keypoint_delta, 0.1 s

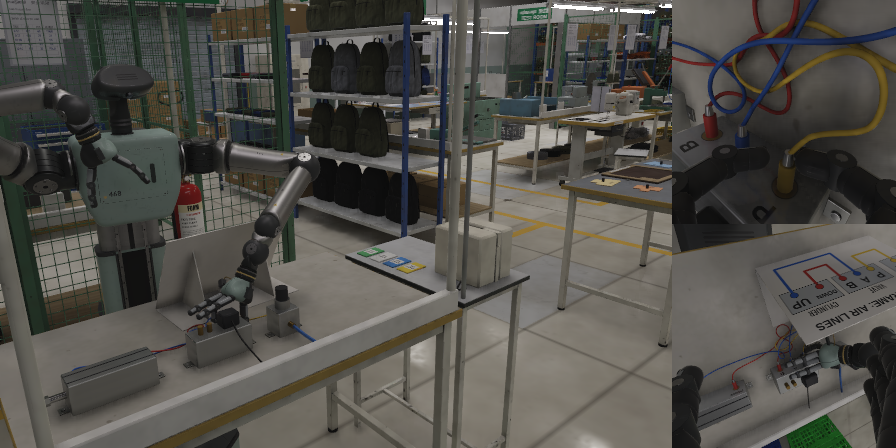R -605 334 1466, 30 94 17, 82 -35 46, 126, tips 0 -75 145, 23 74 147, 0 74 147, -23 74 147. L -333 721 1382, -38 81 -45, 62 58 52, 17, tips 0 17 129, 23 -103 129, 0 -18 130, -23 -103 129. Base. Camera 754, -1 29 96, 100 2 0

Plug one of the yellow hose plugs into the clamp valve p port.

R500500500 L501500501508508506493494493t500508500i500500500m500496500r500500501 B500500500
